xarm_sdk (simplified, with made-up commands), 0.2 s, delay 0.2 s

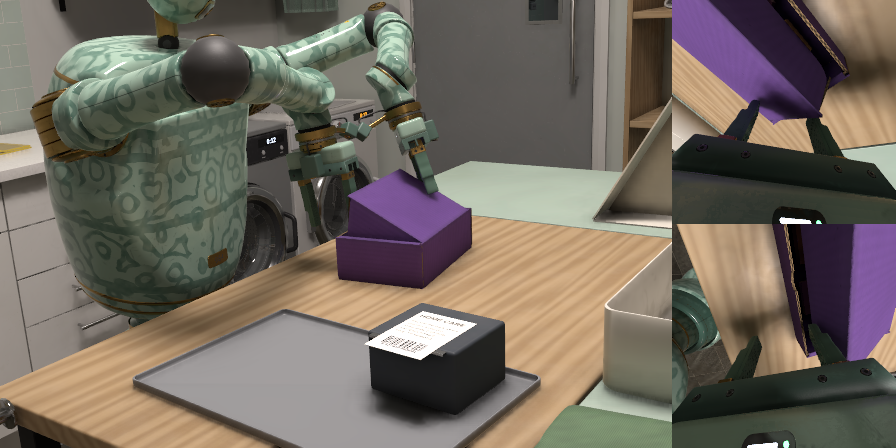R 399 15 92, 18 0 -98, 98 1 18, 67. L 506 178 111, 36 -10 -93, -45 85 -27, 66. Base. Camera 1077 -1191 459, -47 84 -26, 88 47 -6
right.set_servo_cartesian([399.3, 15.2, 91.7, 169.8, 0.2, 90.5])
right.set_gripper_position(518)
left.set_servo_cartesian([506.4, 178.3, 110.6, -163.8, 15.4, -147.9])
left.set_gripper_position(510)
base.move(0.0, 0.0, 0.0)

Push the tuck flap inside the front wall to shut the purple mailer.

right.set_servo_cartesian([382.3, 14.5, 96.4, 169.6, 0.1, 90.4])
right.set_gripper_position(519)
left.set_servo_cartesian([502.6, 178.1, 100.0, -166.2, 12.3, -148.7])
left.set_gripper_position(508)
base.move(0.0, -0.1, 0.0)
